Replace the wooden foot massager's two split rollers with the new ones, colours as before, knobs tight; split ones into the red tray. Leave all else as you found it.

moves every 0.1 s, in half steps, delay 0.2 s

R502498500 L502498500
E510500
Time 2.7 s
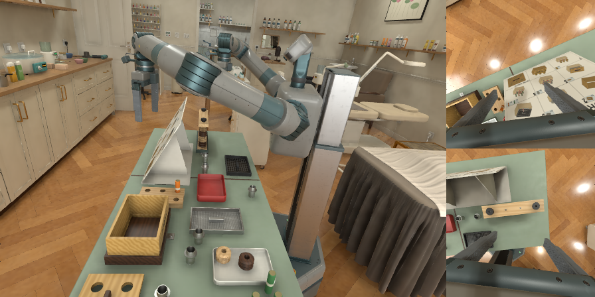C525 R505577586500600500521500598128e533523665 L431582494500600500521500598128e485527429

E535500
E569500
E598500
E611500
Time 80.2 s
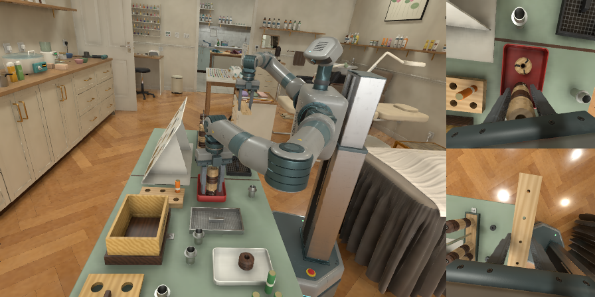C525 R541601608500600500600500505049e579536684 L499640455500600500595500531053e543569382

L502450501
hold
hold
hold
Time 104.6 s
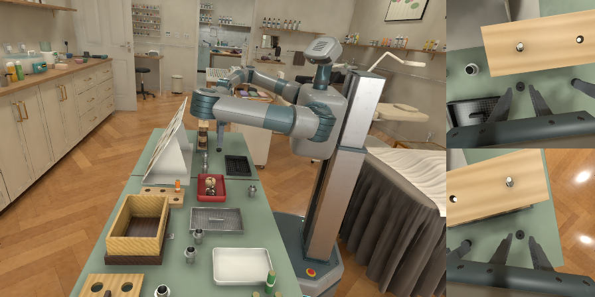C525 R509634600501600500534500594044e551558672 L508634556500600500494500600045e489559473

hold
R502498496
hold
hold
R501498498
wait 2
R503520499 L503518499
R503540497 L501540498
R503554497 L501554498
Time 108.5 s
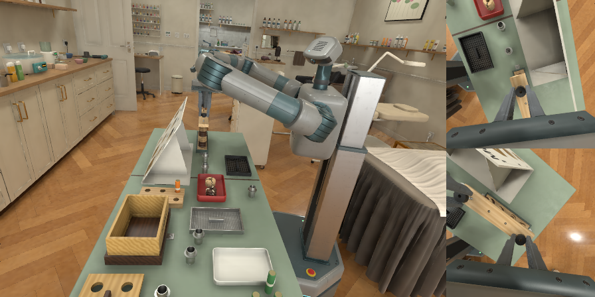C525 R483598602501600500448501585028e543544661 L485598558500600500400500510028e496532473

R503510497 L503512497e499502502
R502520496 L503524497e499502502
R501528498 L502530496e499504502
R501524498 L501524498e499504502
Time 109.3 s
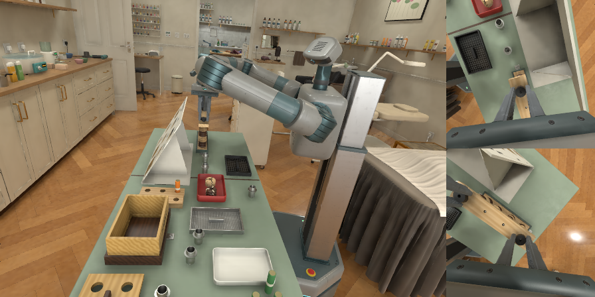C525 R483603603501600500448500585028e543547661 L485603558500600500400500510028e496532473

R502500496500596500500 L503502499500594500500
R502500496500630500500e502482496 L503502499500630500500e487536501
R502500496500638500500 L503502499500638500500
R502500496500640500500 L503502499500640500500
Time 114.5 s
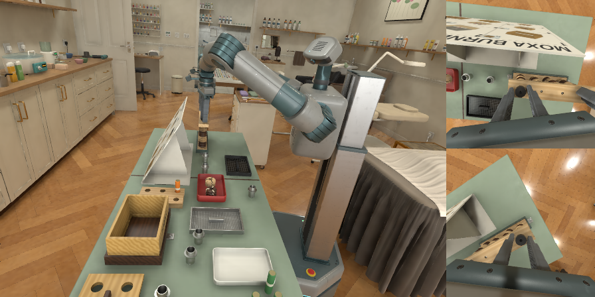C525 R483604602500600500551500586036e544542661 L485604558499600500462500592036e505515477

hold
hold
R503498499500492500500 L503498497502492501500
R503498499500454500500 L503498499502452501500e511484511
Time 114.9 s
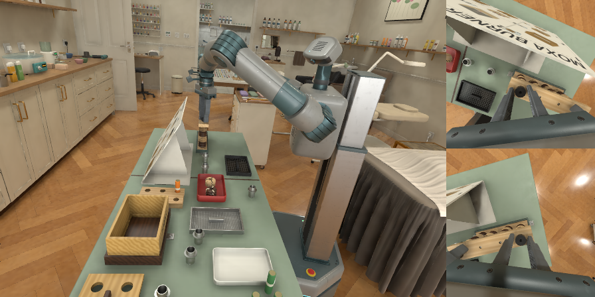C525 R483604602500600499534500594036e544544661 L485604558500600500446500584036e506513479

R501498498500408500500 L503498499500408500500
R501498498500376500500e491516496 L501498498500376500500e533458531
R503500499500370500500 L501496498500370500500
R503500499502438501500 L501498498502438501500
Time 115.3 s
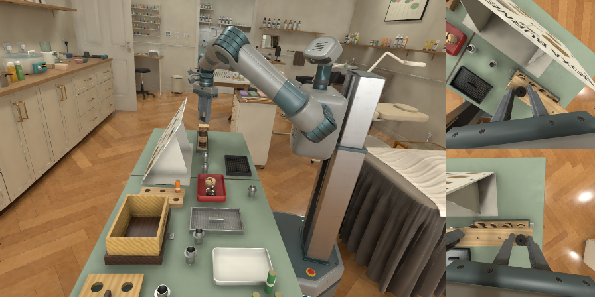C525 R483604602500600499501501600036e544545661 L485604558500600500420500561036e508510480

R502498496502528501487e502480494 L503498499500530500487e487516495
R502498496502602501500e509456493 L501500498500602500500
R500496496500632500500 L502500496500632500500
R502496496500638500500e506468491 L502500496500638500500e460554475
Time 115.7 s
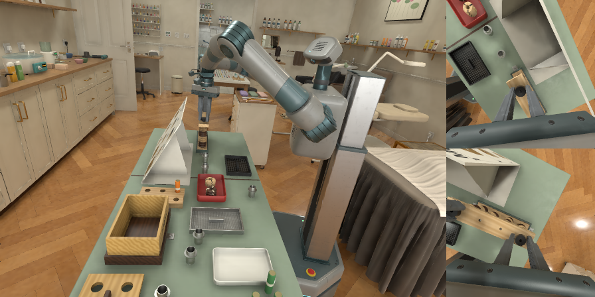C525 R483604602500600500486500599028e544543661 L485604558500600500412500548028e510507481

R501496498500640500500 L501500498500640500493
R503496499502640501493 L501500498500640500500e468552483
R503496499500640500500e504474491 L501500498500640500504
R503496499500640500504 L501500498500640500500
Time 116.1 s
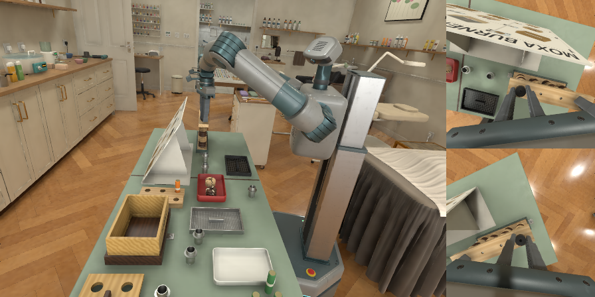C525 R483604602500600500565500576027e545538660 L485604558500600500478500598028e504516477

R503496499500640500500 L501500498500640500500e473548491
R503496499500640500500 L503500499500640500500
R503496499500640500500e502472486 L502500501500640500500
R503496499501640498500 L502500501500640500500
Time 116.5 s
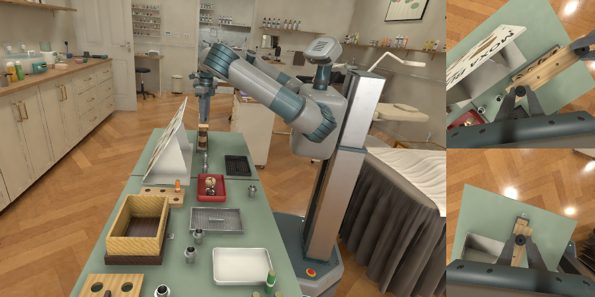C525 R483604602500600500599500511027e546534659 L485604557500600500551500586028e501522475

R503496499501640498500 L502500501500640500500e481542499
R503496499500638500500 L502500501499640502500
R503496497500638500500e503468482 L502500501499638502500
R503496497500640500500 L502500501500638500500
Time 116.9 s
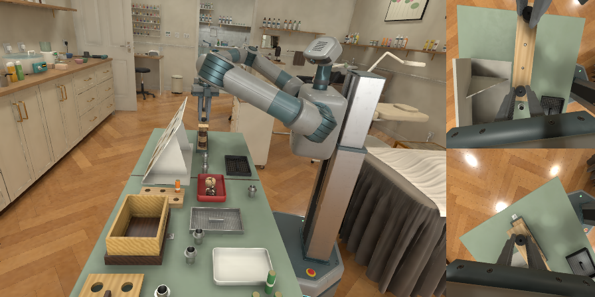C525 R483604602500600500573500432027e548529658 L485604557500600500598500518028e497529473

R503496497500640500500 L502500501500640500500e487536501
R503496497500640500500 L502500501502640501500
R503496497500640500500e502464473 L504500502502640501500
R503496497501640498500 L504500500500640500500
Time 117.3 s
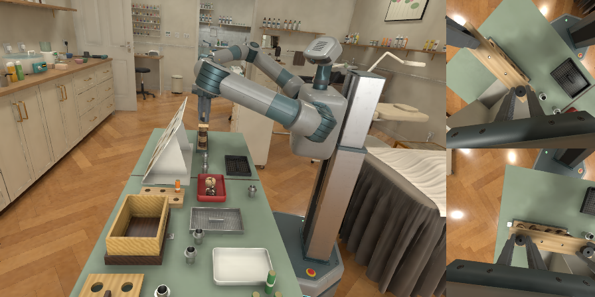C525 R483604602500600500486500401027e549521654 L485604557500600500571500430028e495537473

R503496497501638498500 L504500500500640500500e490532503
R502496496501638498500 L504500500500640500500
R502496496503640499500e501458460 L504500500501640498500e492528503
R502496496502640501500 L504500500501640498500
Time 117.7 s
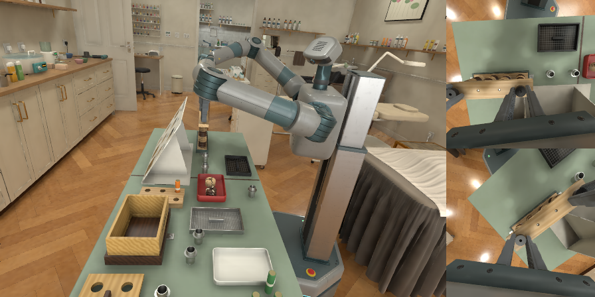C525 R483604602500600499423500437027e551516651 L485604557499600500504500400028e493541473

R502496496502640501500 L504500500500640500500
R502496496500638500500e503458450 L504500500500640500500e494528504
R502496496500588500500e496492483 L504500500500588500500e499502502
R502496496500498500500e485542531 L503500497501498498500e507470499
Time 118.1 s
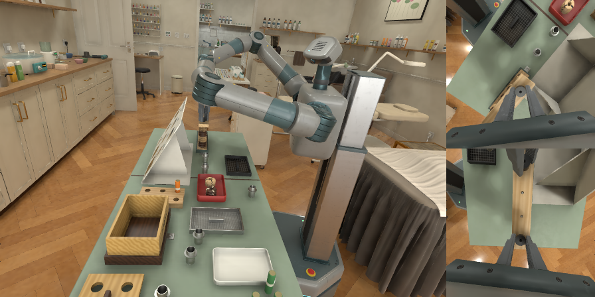C525 R483604603500600500401500517027e552508645 L485604558499600500427499431028e492546473

R503496497500416500510e480568554 L503500497500416500510e512460498
R503498497498374499508 L503500499501374498508
R503498499498360499500 L503498497501362498500e507474503
R501498498500360500500 L501496498501360498500
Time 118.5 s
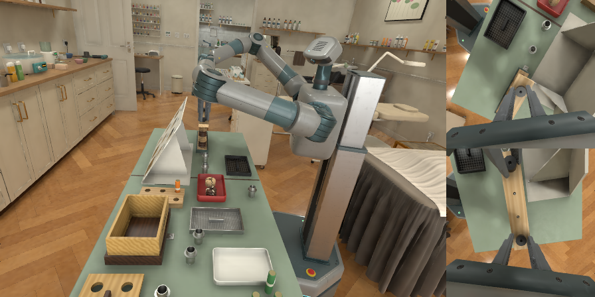C525 R483604602500600500400500503035e551513649 L485604558500600500438500422036e493541473

R500498500500360500500 L501496498500360500500e511466505
R501500498500360500500 L503498499500360500500
R502498501500360500500 L503498499500362500500e513464505
R503498499500362500500 L503498499500362500500
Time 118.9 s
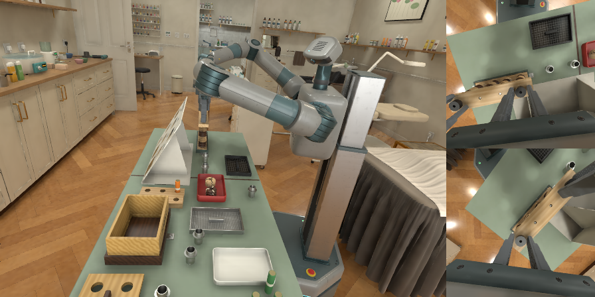C525 R483604602500600500433500426035e549521654 L485604557500600500519500402036e495536473

R503498499500362500500e489536515 L501496498500360500500
R501498498498362499500 L501498498500360500500
R501498498498360499500 L503498499500360500500e514466508
R503498499500360500500 L503498499500362500500
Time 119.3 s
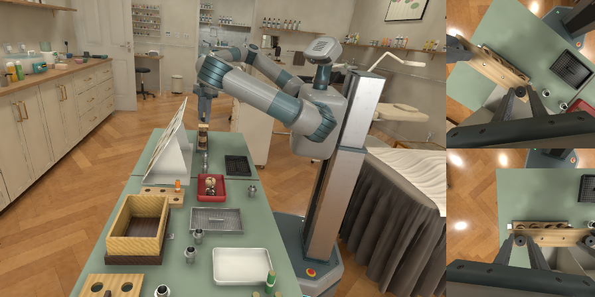C525 R483604602500600500501500400035e548526656 L485604558500600500581500441036e497531473

R503498499500360500500e491530507 L503496499500360500500e520460510
R503498499500360500500 L503496499500360500500
R501498498500360500500 L501498498500360500500e521462513
R501500498500362500500 L501498498502362501500
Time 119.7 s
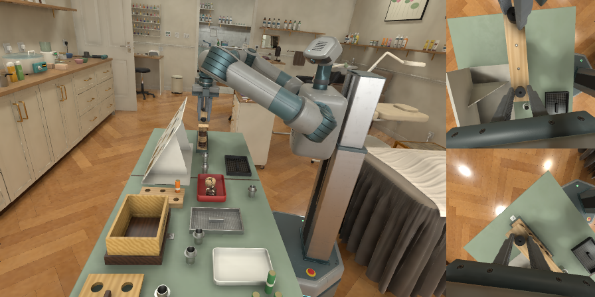C525 R483604602500600500576500435035e547532659 L485604558500600500598500522036e500524474

R503498499500362500500e491528505 L501498498502362501500e526458517
R503498499500390500500 L503498499502390501500
R503496499500436500500 L503496499500436500500
hold
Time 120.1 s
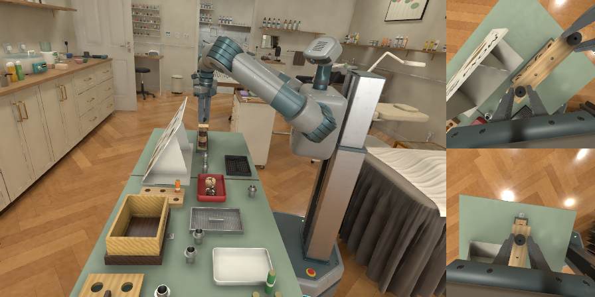C525 R483604602500600500599500514035e546537660 L485604558500600500548500588036e504517476

hold
hold
R501498498500492500500 L501500498500492500500
R501498498500452500500 L503498499500452500500
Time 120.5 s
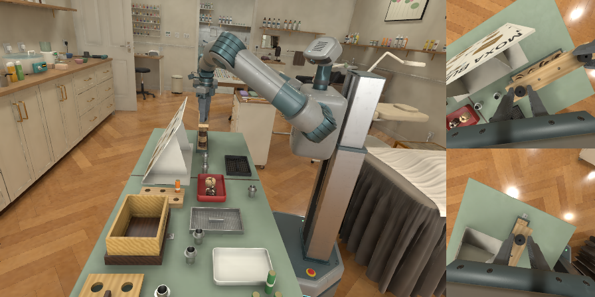C525 R483604602500600500595500532035e545538660 L485604558500600500532500595036e506514478

R501498498500408500500e493516501 L503498499502408501500e519472516
R503498499500376500500 L503498499502376501500
R503498499500364500500 L501496498502364501500e534454529
R503498499500360500500 L502498496501360498500
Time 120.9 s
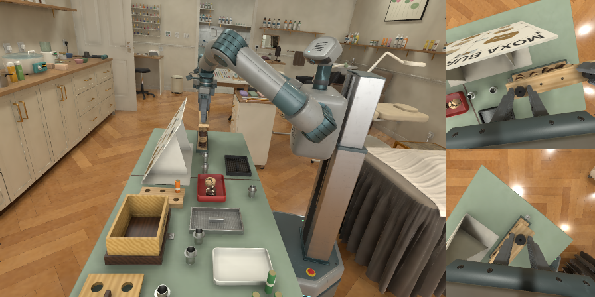C525 R483604602500600500572500570035e545540661 L485604558499600500487500599036e509510480

R501498498500364500500 L501498498500364500500e539456537
R503498499500428500500 L503498499500430500500e498502504
R503498499500520500487 L503496499500522500487e461548473
R501498498500596500500e502482494 L502498496502596501500
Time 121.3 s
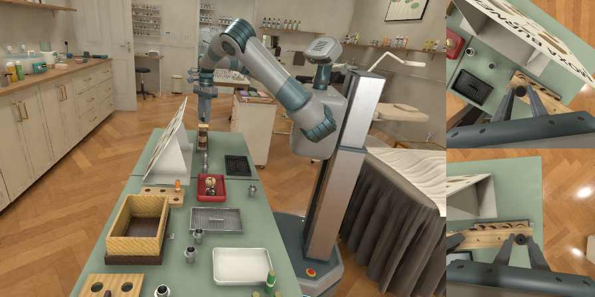C525 R483604602500600500508500600035e544544661 L485604558500600500425500566036e513503484

R499498497503630499500 L499500493500630500500
R501498498502640501500 L498500495500638500500
R502498501502642501493 L500500496500642500492e463556480
R502498501500642500504 L499500497500640500500
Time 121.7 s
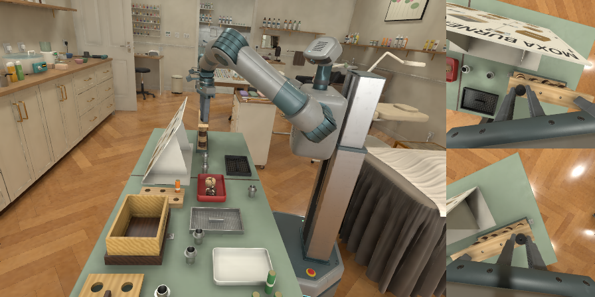C525 R483604602501600500564500576027e544541660 L485603558500600500478500598028e506514478

R504498502500642500500e505474493 L499500497499642502500e472548489
R504498502500642500500 L498500499499642502500
R504498502500642500500 L498500499499642502500e476548495
R504498502501640498500 L499500502499640502500
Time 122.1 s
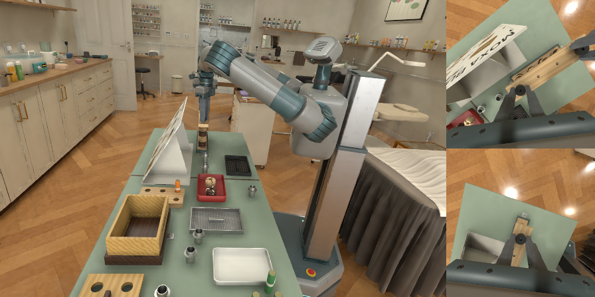C525 R483604602500600500600500501027e546537660 L485603557500600500559500581028e501522474

R504498500501640498500e503472486 L499500502500640500500e480542496
R504498500501640498500 L499500502500642500500
R505498498500642500500 L501500503500642500500e483540500
R505498498500642500500 L503500503502642501500
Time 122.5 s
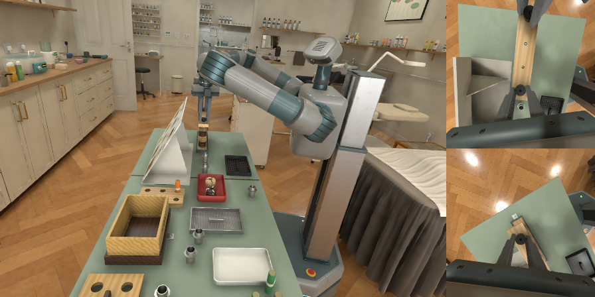C525 R483604602500600500574500433027e547533659 L485603557500600500598500519028e498528473

R505498498501640498500e503468482 L503500503502642501500e485538500
R506498496501640498500 L504500502500642500500
R504498495501640498500 L504500502501642498500e488536502
R504498495500642500500 L504500502501642498500
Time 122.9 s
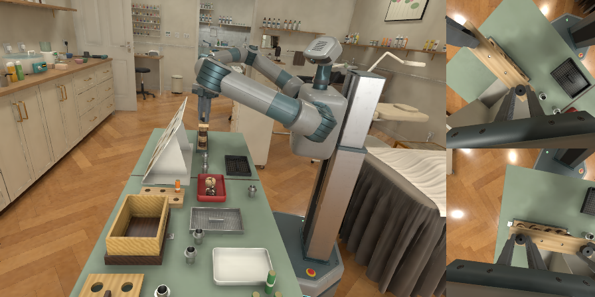C525 R483604603500600500487500401027e548526656 L485603557499600500572500430028e495535473

R502500494500642500500e502464475 L504500502501640498500
R503500493502640501500 L504500500501640498500
R502498494503640499500 L504500500501642498500e490532504
R502498494501640498500 L504500500500642500500
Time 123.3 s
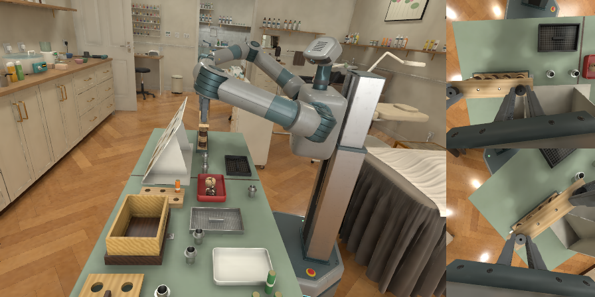C525 R483604603500600499423500436027e550522655 L485603558499600500505500400028e494539473

R502498494500642500500 L505500498500642500500
R502498494500640500500 L505500498500642500500e493530501
L504500495500590500500
R500498494500498500500 L504500495501500498500
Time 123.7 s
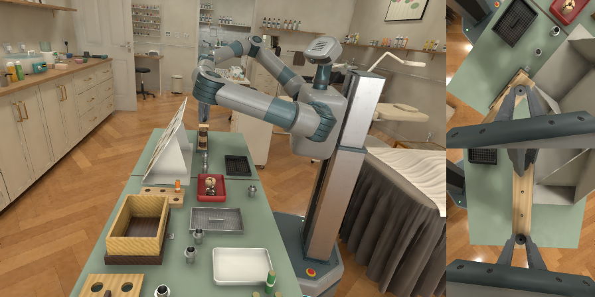C525 R483604603500600500401500516027e551514650 L485604558499600500428499431028e492545473

R500498494500418500510e487526510 L502500494501418498510e503488499
R500500494500374500509 L502500494501376498508
R502500496500362500500 L502498496500362500500
R503498499500360500500 L503498499500360500500e506476500
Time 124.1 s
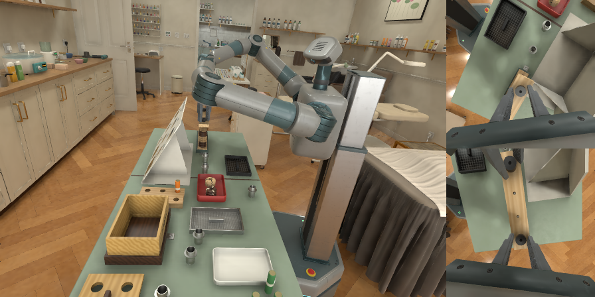C525 R483604602500600500400500502037e551514649 L485604557500600500438500422036e492544473

R502498501500360500500 L502498501500360500500
R502498501500362500500 L503498499500360500500e509468504
R503498499500362500500 L503498499500360500500
R501498498500362500500e489538515 L503496499500362500500
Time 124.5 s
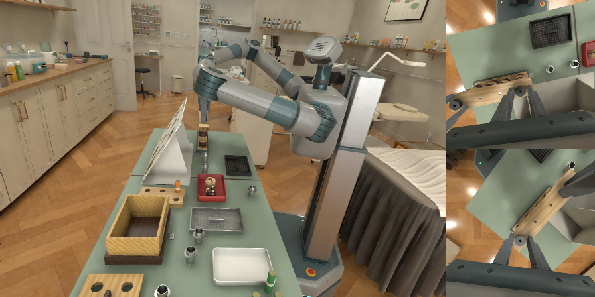C525 R483604602501600500433500426036e549522654 L485604558500600500519500402036e494540473

R503498499498360499500 L503498499500362500500e510472502
R503498499498360499500 L501498498502360501500
R503498499500360500500 L501498498502360501500e512468503
R501498498499360502500 L503498499500360500500
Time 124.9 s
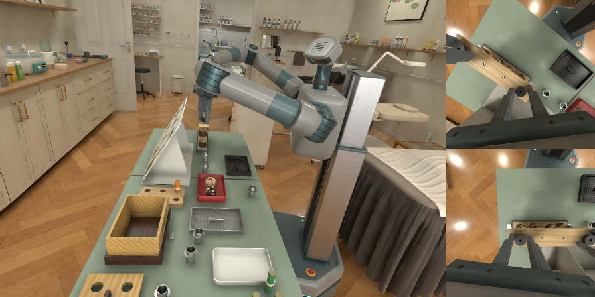C525 R483604602501600500501500400036e548527656 L485604558500600500580500440036e495535473

R501498498500360500500e491530507 L503498499501362498500e514466508
R503498499500362500500 L503498499501362498500
R503498499500362500500 L501496498500360500500e518462509
R503498499500362500500 L503496497500360500500
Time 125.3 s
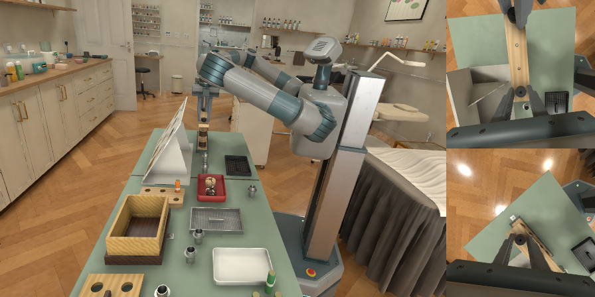C525 R483604602500600500576500435036e547532659 L485604558500600500598500522036e497529474

R501498498500360500500e490528503 L501496498502360501500e519460512
R501500498500390500500 L501498498502390501500
R501498498500436500500 L501498498500436500500
hold
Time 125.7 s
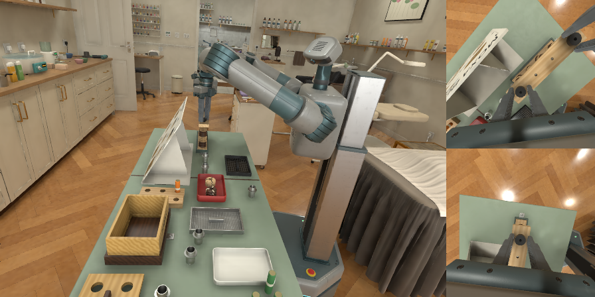C525 R483604602500600500598500521036e545538660 L485604558500600500541500591036e502520475

hold
hold
R503498497500492500500 L503498499500492500500
R503498497500452500500 L503498499502454501500
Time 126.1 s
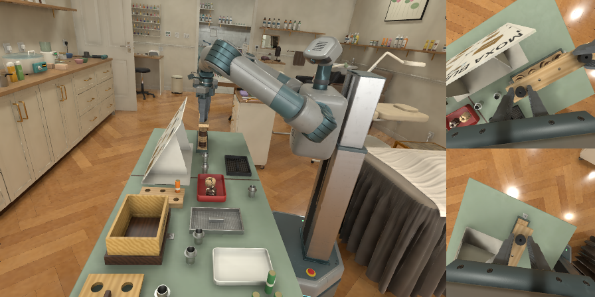C525 R483604602500600500595500532036e545539660 L485604558500600500531500595036e502519476

R503498499500408500500 L503498499502408501500e515474511
R503498499500376500500 L503498499502376501500
R502498501500364500500e492522499 L503498499500364500500e530456523
R501498498500360500500 L501498498501360498500
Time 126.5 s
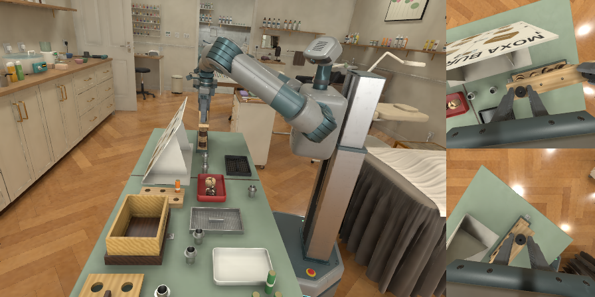C525 R483604602500600500579500562036e545540661 L485604558500600500498500600036e503518476

R501498498500364500500 L501498498500364500500e532456528
R501498498500428500500 L501496498502428501500
R501498498500520500486 L501496498500522500487
R503498499502596501500e502484496 L502498496500596500500e473538482
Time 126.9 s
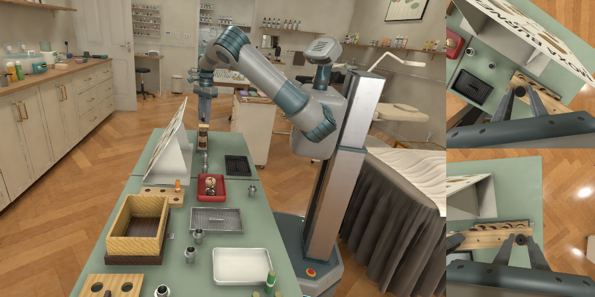C525 R483604602501600500508500600036e544544661 L485604558500600500425500566036e509509480

R502498496502630501500 L499500497500630500500
R502498496502640501500 L501500498500640500500e466552482
R503498499500640500492 L501500498500642500493
R503498499500640500500e503476493 L501500498500640500504e471550486
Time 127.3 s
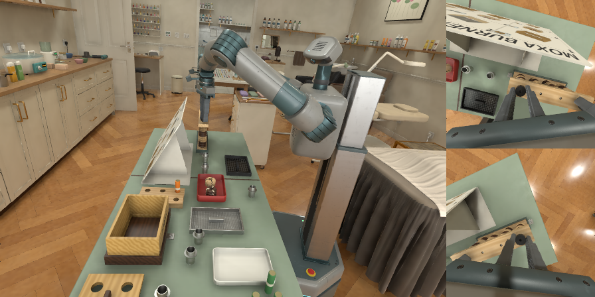C525 R483604602500600500557500582028e544542661 L485603558500600500468500595028e507512478

R503498499500640500500 L501500498500640500500
R503498499500640500500 L501500498500640500500e475546492
R503498499500640500500 L500500500500640500500
R503498499500640500500e503474488 L502500501500640500500e480544496
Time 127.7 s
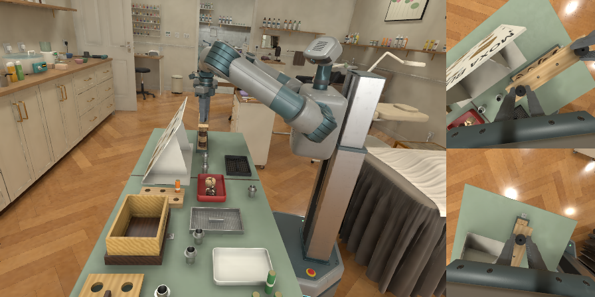C525 R483604602500600500599500511028e545538660 L485603557500600500551500586027e502521475

R503498499500640500500 L502500501500640500500
R503498499500640500500 L502500501502640501500e482542497
R503498497500638500500 L502500501500640500500
R503498497500638500500e502472486 L502500501500640500500e484540498
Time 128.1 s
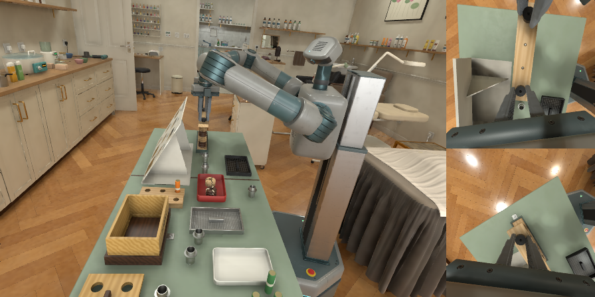C525 R483604602500600500566500425028e547532659 L485604557500600500600500508027e497530473

R503498497500640500500 L504500502500640500500
R503498497500640500500 L504500502500640500500e487538501
R503498497500640500500e502468479 L504500502501640498500
R503498497500638500500 L504500502501640498500
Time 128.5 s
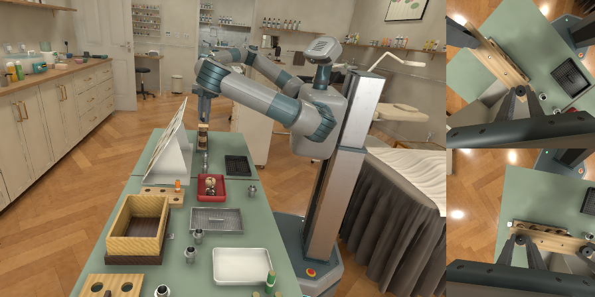C525 R483604602500600500497500400028e548528657 L485604557499600500578500438027e495534473

R503498497500640500500 L504500500501640498500e489534500
R503498497501640498500 L504500500500640500500
R502498496501640498500e501464470 L504500500500640500500
R502498496501638498500 L504500500500640500500
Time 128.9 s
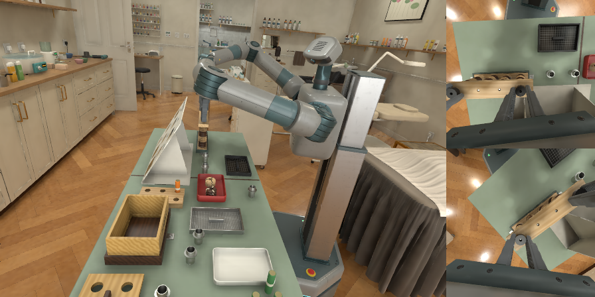C525 R483604602500600500416500445028e550520654 L485604558499600500494500400027e493541473

R502498496501640498500 L503500499500640500500e492530503
R502498496500640500500 L503500499500640500500
R502498496500588500500 L503500497500590500500
R502498496500498500500 L503500497500498500500e499502502
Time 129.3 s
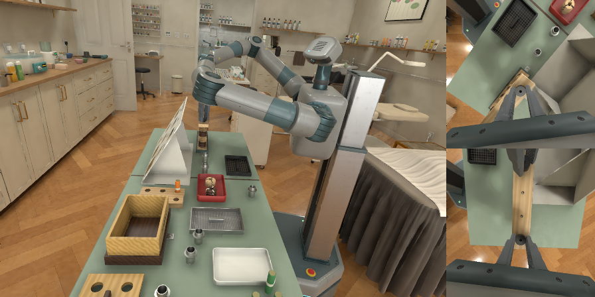C525 R483604602500600500401500517028e551515650 L485604558500600500428500431027e492545473

R502498496500416500510 L503500497500416500510e504484502
R502498496500374500508 L503500497500374500509
R503498497500360500500e486542523 L503500497500362500500
R502498501500360500500 L501498498500360500500
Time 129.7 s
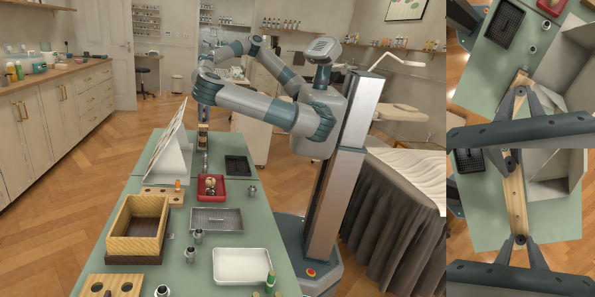C525 R483604602500600500400500503036e551515650 L485604558500600500438500422037e492545473

R502498501500360500500 L503498499500360500500e508472501
R502498501500360500500 L502498501500360500500
R501498498500360500500 L503498499500360500500e510468502
R501498498500360500500 L503498499500360500500
